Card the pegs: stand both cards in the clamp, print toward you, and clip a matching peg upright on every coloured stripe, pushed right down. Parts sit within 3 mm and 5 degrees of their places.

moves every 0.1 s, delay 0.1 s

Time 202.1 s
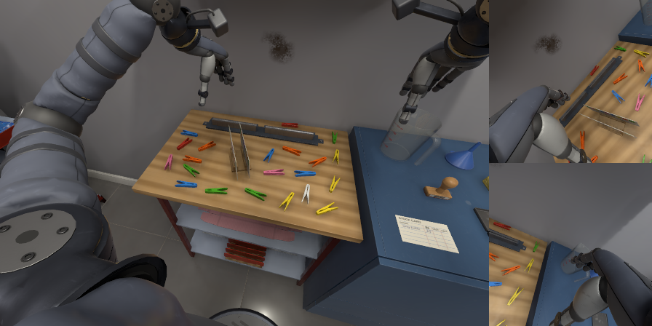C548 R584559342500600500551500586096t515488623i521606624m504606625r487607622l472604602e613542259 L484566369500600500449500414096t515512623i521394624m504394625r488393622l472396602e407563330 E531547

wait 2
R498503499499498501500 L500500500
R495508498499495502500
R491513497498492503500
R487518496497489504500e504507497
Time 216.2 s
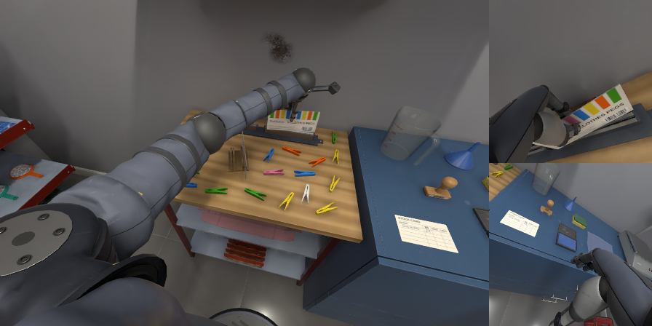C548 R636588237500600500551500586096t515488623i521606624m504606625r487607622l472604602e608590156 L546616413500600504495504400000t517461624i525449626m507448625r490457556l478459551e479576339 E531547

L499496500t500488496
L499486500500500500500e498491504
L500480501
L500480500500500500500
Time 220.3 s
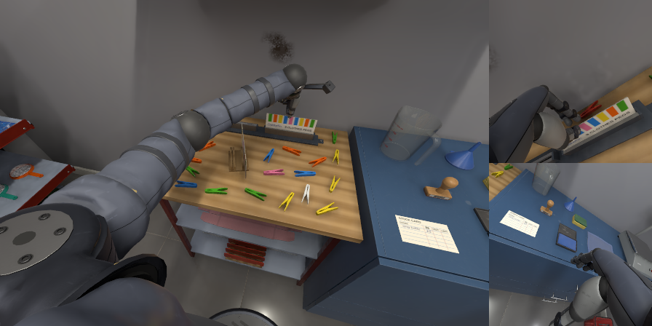C548 R636587237500600500551500586096t515488623i521606624m504606625r487607622l472604602e608589156 L543609412502600509478510403006t516465624i525445627m506443625r490457556l478459551e469576341 E531547

L471486475498528501500i499488499r500502507l501502506
L466493471497537501500i499496498l500501504
L462496467497541502500m500499500r500500503l500500503
L459496465497541502500i500501499r500500502l500500502
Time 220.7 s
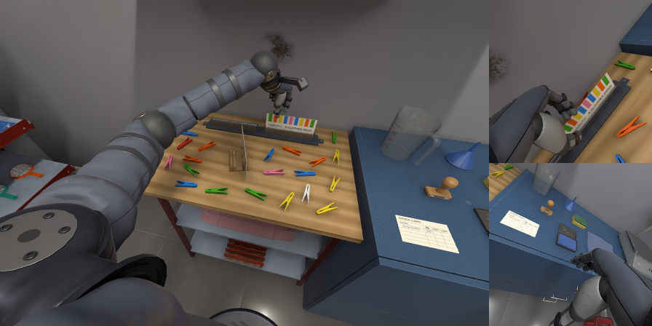C548 R636587237500600500551500586096t515488623i521606624m504606625r487607622l472604602e609589156 L530603400503600505438506422026t515473624i524432626m506433625r490459563l478460557e449577342 E531547

L455496463497540502500r500500502
L452497463498538502500e451494486
L453503467498531502500r500500502l501500501
L458508472498523502500
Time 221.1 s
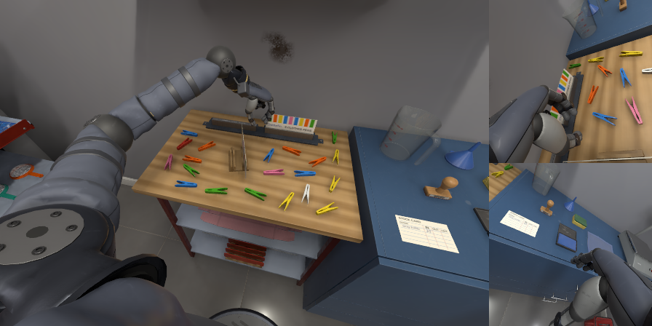C548 R636587237500600500551500586096t515488623i521606624m504606625r487607622l472604602e609589156 L510601385501600502405502468026t515474624i524433625m506433625r490459565l478461558e426576337 E531547

L474515482498513501500
L489518492l500500501
L497513497
hold
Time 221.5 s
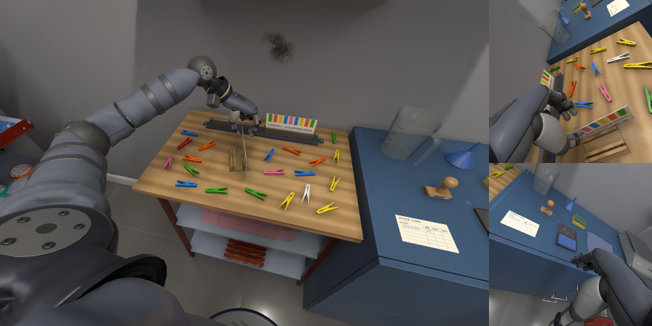C548 R636587237500600500551500586096t515488623i521606624m504606625r487607622l472604602e609589156 L501607378500600500401500484026t515474624i524433625m506433625r490459566l479461559e415576332 E531547

L500500500500500500500
hold
L500502500500501500500t500497500i500503500m500504500
L499510499500505500500t500496500i500504500m500505500
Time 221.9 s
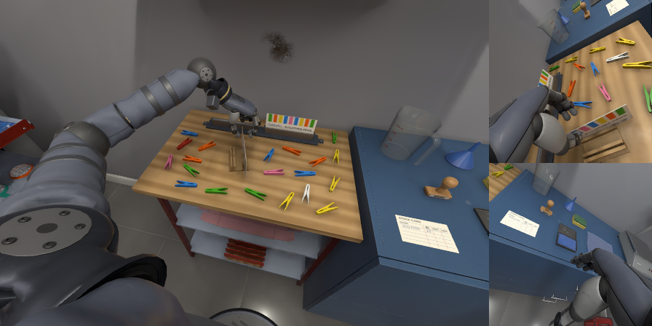C548 R636587237500600500551500586096t515488623i521606624m504606625r487607622l472604602e609589156 L501608378500600500401500484026t515474624i524433625m506433625r490459566l479461560e414576332 E531547

L498518498500509500500t500496500i500504500m500505500
L498520499500507500500t500496500i500504500m500505500
L500517500t500497500i500504500m500505500
L500512500t500497500i500504500m500505500
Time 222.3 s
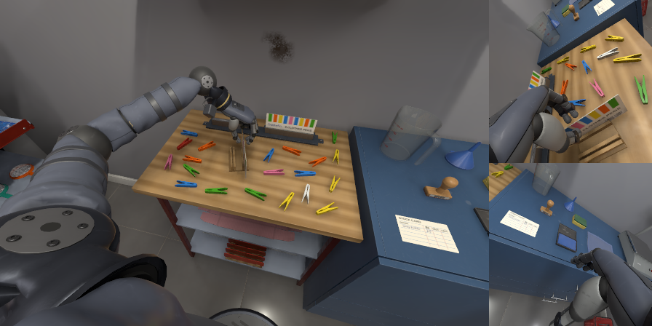C548 R636587237500600500551500586096t515488623i521606624m504606625r487607622l472604602e609589156 L500615378500600500400500493015t515469624i524438625m506440625r490459566l479461560e415579331 E531547

L500506500t500497500i500505500m500505500
L500502500t500496500i500505500m500505500
Li500505500m500505500
Lt500496500i500505500m500505500
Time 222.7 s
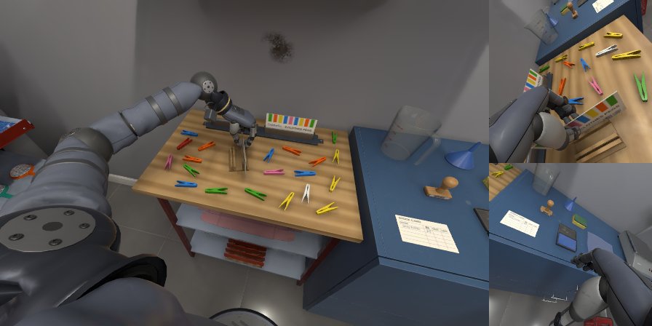C548 R636587237500600500551500586096t515488623i521606624m504606625r487607622l472604602e609589156 L500617378500600500400500493005t515465624i524444625m506446625r490459566l479461560e415580331 E531547

Lt500496500i500505500m500503500
Lt499496500
Lt500497499i499501499m500502498r500500499
L500497500t501493497i499502498m500505497r500500497l500500498
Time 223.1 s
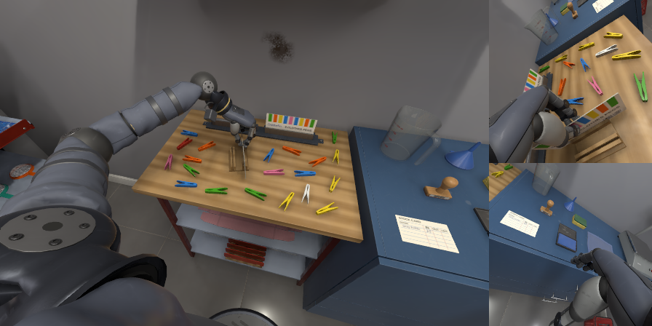C548 R636587237500600500551500586096t515488623i521606624m504606625r487607622l472604602e609589156 L500617378500600500400500493000t515462625i524448626m506448626r490459566l479461560e415580331 E531547

L500494500t501490496i498504498m500506497l501500497
L500489500r500500497
L500484500i499504499m499506497r500500497l501499497
L499480500r500500497
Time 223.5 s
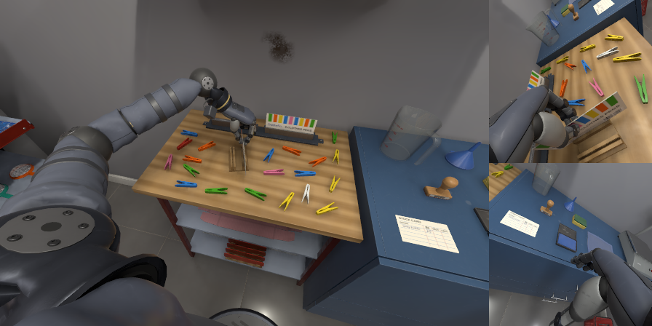C548 R636587237500600500551500586096t515488623i521606624m504606625r487607622l472604602e609589156 L500614378500600500400500493000t515461624i523449625m507449625r490459563l479460557e415579331 E531547

L499478501r500500497l500500498
L498476508500497500500r500500497l500500498
L497476517500492500500
L494484532500480500500r500499497l500499498
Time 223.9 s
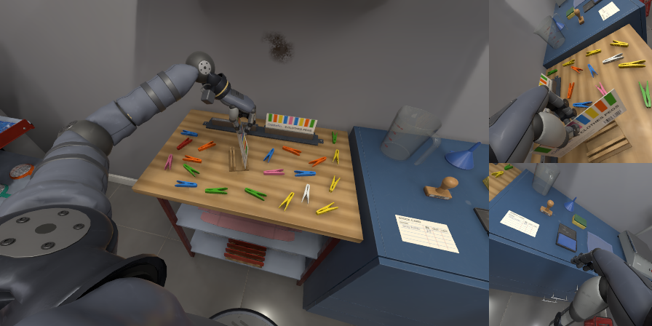C548 R636587237500600500551500586096t515488623i521606624m504606625r487607622l472604602e609589156 L499604380500600500401500490000t516461624i523448625m506450625r490459559l479460554e416576332 E531547

L491494544500467500500e504493504
L489499548500460500500e504493504
L489500548500458500500r499499499l500499498
L490501548501458500500
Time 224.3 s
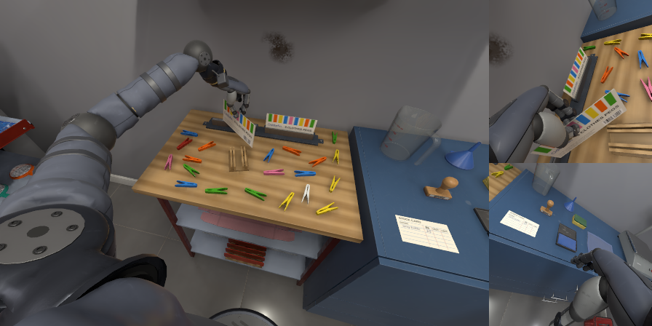C548 R636587237500600500551500586096t515488623i521606624m504606625r487607622l472604602e609589156 L496601399500600499417500443000t516461624i523448625m506450625r490459557l479459552e418573334 E531547

L491501547501458500500
L491502545501462500500r500499499
L492504541501468501500
L494507530501480501500
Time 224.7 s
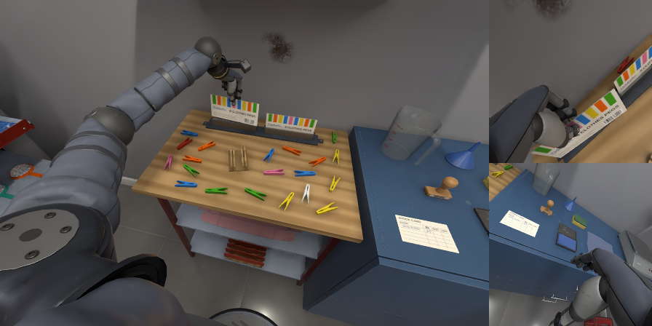C548 R636587237500600500551500586096t515488623i521606624m504606625r487607622l472604602e609589156 L491602419501600499463500407000t516461624i523448625m506450625r490458556l478458551e427572339 E531547

L496509519501491501500
L498507509
hold
hold
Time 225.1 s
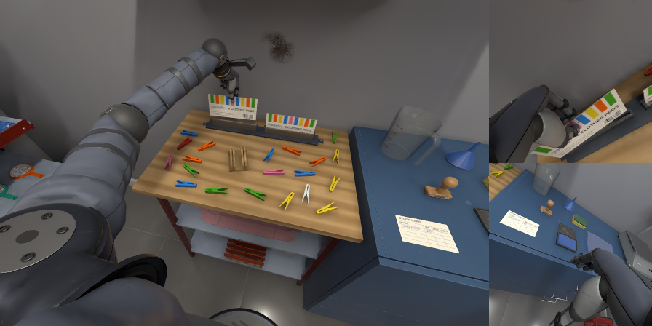C548 R636587237500600500551500586096t515488623i521606624m504606625r487607622l472604602e609589156 L490604426500600500475500403000t516461624i523448625m506450625r490457556l478458551e435572341 E531547

hold
L500504500503503500500
L500507500506505500500
L499508500506506500500
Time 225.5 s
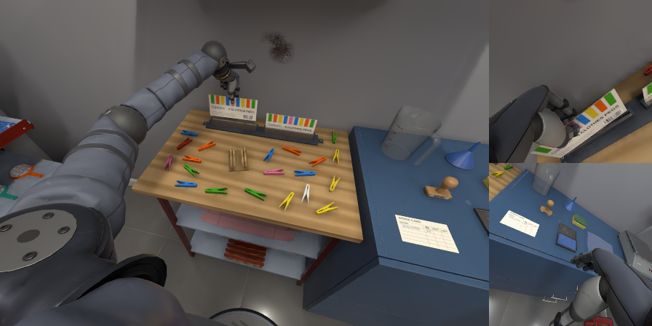C548 R636587237500600500551500586096t515488623i521606624m504606625r487607622l472604602e608589156 L490606426500600503473503404000t516461624i523448625m506450625r490457556l478458551e434573341 E531547

L499507500506505500500
L500504500504503499500
hold
L500500500
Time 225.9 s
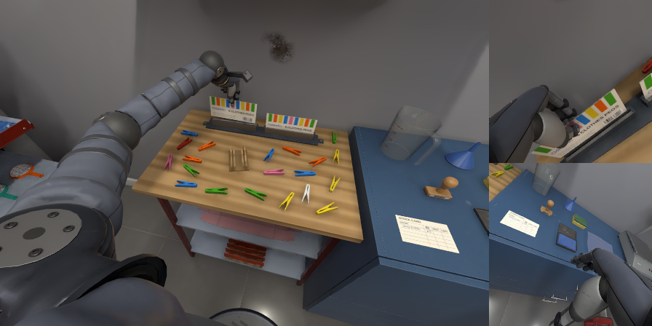C548 R636587237500600500551500586096t515488623i521606624m504606625r487607622l472604602e609589156 L490608426501599510467510406000t516461624i523448625m506450625r490457556l478458551e430575339 E531547

hold
hold
L500500499500501501500
L500502499
L500506500
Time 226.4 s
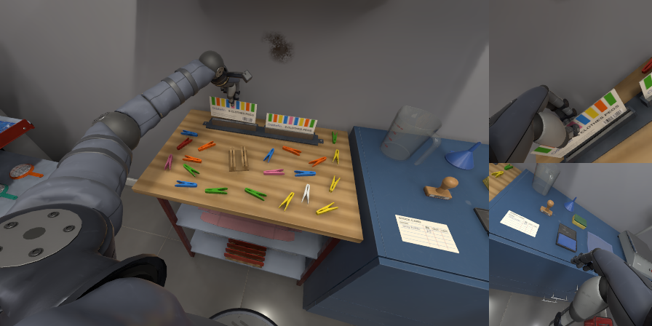C548 R636587237500600500551500586096t515488623i521606624m504606625r487607622l472604602e609589156 L490608426500599510466510406000t516461624i523448625m506450625r490457556l478458551e430575339 E531547

L500509500
L503507499
L506503498
L503502499499500498500t499491497
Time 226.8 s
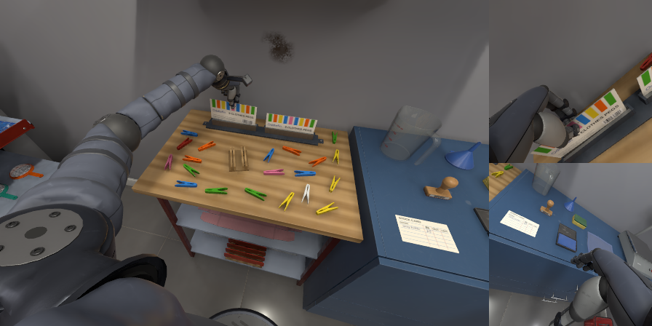C548 R636587237500600500551500586096t515488623i521606624m504606625r487607622l472604602e609589156 L491611426500599510466510406000t516461624i523448625m506450625r490457556l478458551e430577338 E531547

L498504500499500496500
L495508501499500496500
L495511501
L497511501
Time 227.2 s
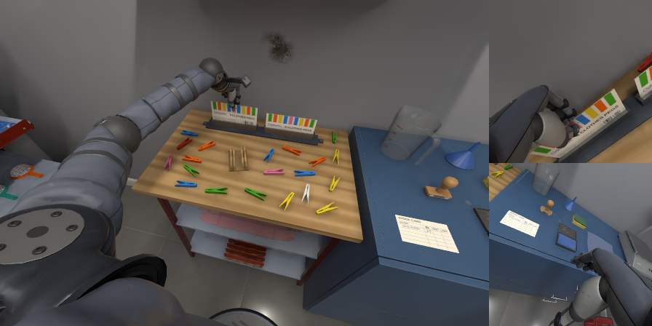C548 R636587237500600500551500586096t515488623i521606624m504606625r487607622l472604602e609589156 L491613426504600509466510406000t515461624i523448625m506450625r490457556l478458551e429578338 E531547

L499509501
L500505500e499498500
hold
hold
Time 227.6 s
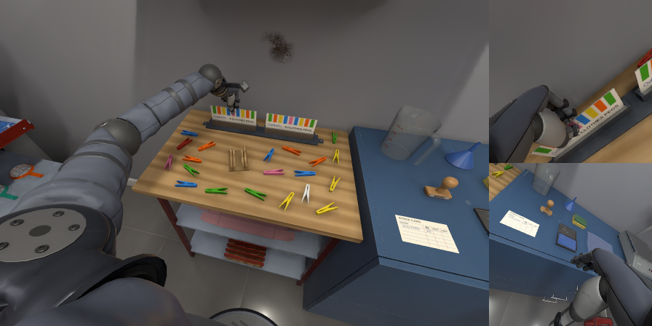C548 R636587237500600500551500586096t515488623i521606624m504606625r487607622l472604602e608589156 L490617426505600508466510406000t515461624i523448625m506450625r490457556l478458551e429579337 E531547

hold
Lt500493498i500503499m500504499
L500499500t500498499i500501499m500501499
Lt500501500i500499500m500499500
L500496500t500502500i500498500m500498500
L500484500t500503500i500497500m500497500
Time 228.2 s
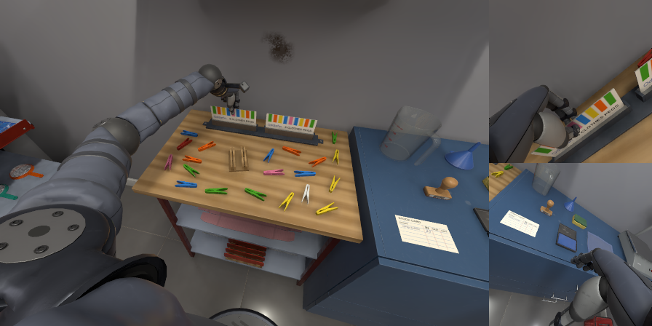C548 R636587237500600500551500586096t515488623i521606624m504606625r487607622l472604602e608589156 L490617426505600509467510406000t515462624i524447625m506449625r490457556l478458551e428578337 E531547

L500471498t500504500i500496500m500496500
L500467486t500512500i500486500m500485500r500500503l500502504
L500469473t500515500i500483500m500481500r500501504l500501503
L499472459499500501500t500511500i500486500r500502507l501502506
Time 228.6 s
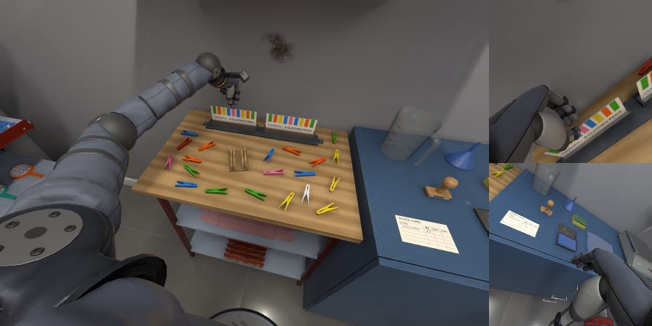C548 R636588237500600500551500586096t515488623i521606624m504606625r487607622l472604602e608589156 L490607424505600509466510406011t515468624i524442625m506443625r490457556l478459551e426575337 E531547

L499475449498500501500r500501504l501501503
L499477444497500501500r500499503l500500502
L499478444495500502500r500500502l500500502
L500480450495500502500r500500502
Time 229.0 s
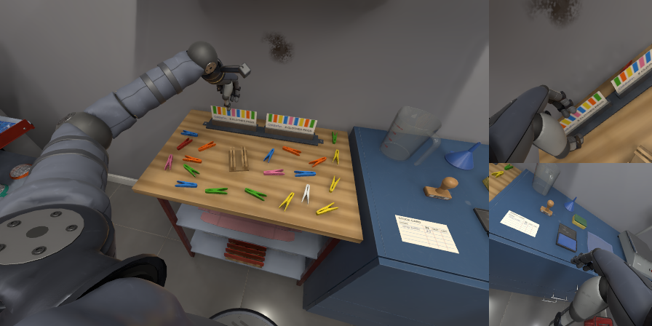C548 R636587237500600500551500586096t515488623i521606624m504606625r487607622l472604602e609589156 L490596403504600507467508406036t515479624i524428625m506428625r490459563l478460556e415572333 E531547

L500483457495500502500e490489496
L500488468496500502500r500501501l501500502
L500492480497500501500r500501501
L500496490
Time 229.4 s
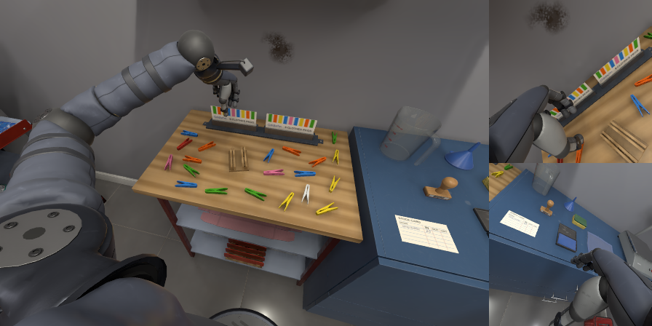C548 R636587237500600500551500586096t515488623i521606624m504606625r487607622l472604602e608589156 L489588384500600502467502406036t515479624i524428625m506427625r490459565l478461558e410568331 E531547

Lr500500501
L500500500r500500501
hold
hold
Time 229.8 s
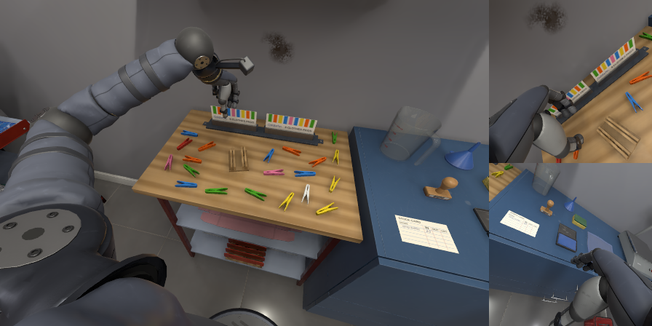C548 R636587237500600500551500586096t515488623i521606624m504606625r487607622l472604602e608590156 L489587382500600500467500406036t515479624i524428625m506427625r490460566l479461560e410567331 E531547

hold
Re498498499 L500501500e499496500
R500501500e496497498 Le498493499
R500501500e494496498 Le498491498
Re492494498 Le497490497
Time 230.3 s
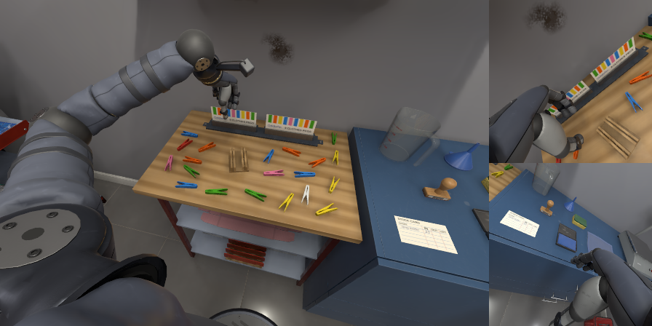C548 R636589237500600500551500586096t515488623i521606624m504606625r487607622l472604602e608590155 L489589382500600500467500406036t515479624i524428625m506427625r490460566l479461560e410567331 E531547

Re491493497 Le497488497
Re490492496 L500501500e497487497
Re489491496 Le497486497
Re488490496 Le497485497
